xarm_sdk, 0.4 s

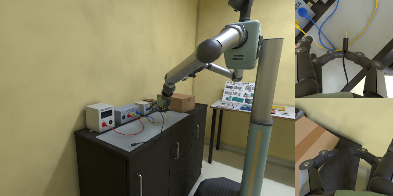R 588 -277 1138, 82 6 -57, 32 -87 37, 21, tips 0 -20 129, 23 102 129, 0 18 131, -23 103 129. L 469 338 951, 46 -34 -82, -76 -64 -16, 0, tips 0 11 129, 23 -77 146, 0 -6 132, -23 -78 146. Base. Camera -95 1273 1270, 58 -79 -20, -81 -59 1
right.set_servo_cartesian([588.4, -277.3, 1138.1, 147.2, -46.9, 45.5])
right.set_gripper_position(142)
right.move_thumb(0.0, -20.2, 129.1)
right.move_index(23.0, 102.4, 129.4)
right.move_middle(0.0, 18.5, 131.1)
right.move_ring(-23.0, 102.5, 129.0)
left.set_servo_cartesian([469.1, 337.7, 951.0, -169.1, -33.4, -56.0])
left.set_gripper_position(0)
left.move_thumb(0.0, 11.4, 128.9)
left.move_index(23.0, -76.9, 145.6)
left.move_middle(0.0, -6.3, 132.0)
left.move_ring(-23.0, -77.6, 145.7)
base.move(0.0, 0.0, 0.0)

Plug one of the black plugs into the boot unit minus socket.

right.set_servo_cartesian([588.4, -277.4, 1138.1, 147.2, -47.0, 45.5])
right.set_gripper_position(145)
right.move_thumb(0.0, -20.1, 129.2)
right.move_index(23.0, 102.5, 129.6)
right.move_middle(0.0, 18.0, 131.2)
right.move_ring(-23.0, 102.3, 129.3)
left.set_servo_cartesian([506.7, 388.6, 951.7, -169.4, -33.4, -38.7])
left.move_thumb(0.0, 1.2, 122.5)
left.move_middle(0.0, 11.4, 118.7)
left.move_ring(-23.0, -77.5, 145.8)
base.move(0.0, 0.1, 0.0)
